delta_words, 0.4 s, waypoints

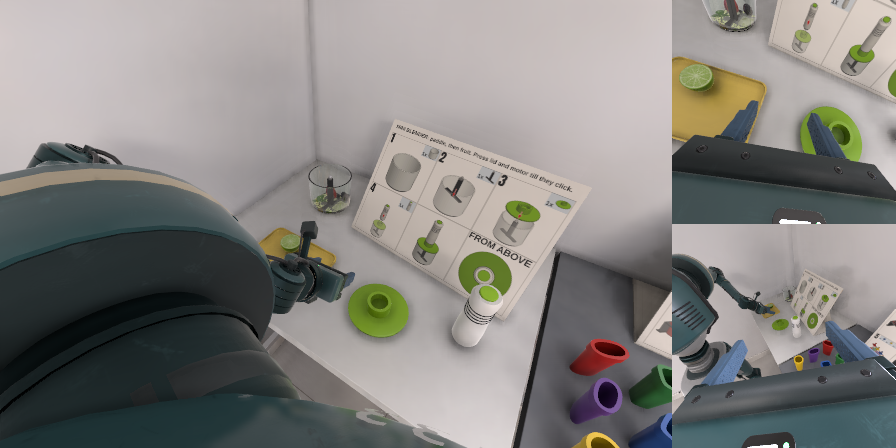R 436 154 -77, -50 30 81, 84 -6 54, 110. L -6 502 403, 36 65 67, 87 1 -49, 70. Base. Head 48 43. Camera 582, 0 68 74, 100 0 0

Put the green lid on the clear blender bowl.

L right 67 up 5 near 77 tipnear 3 cw 14 tipleft 2 B500500500
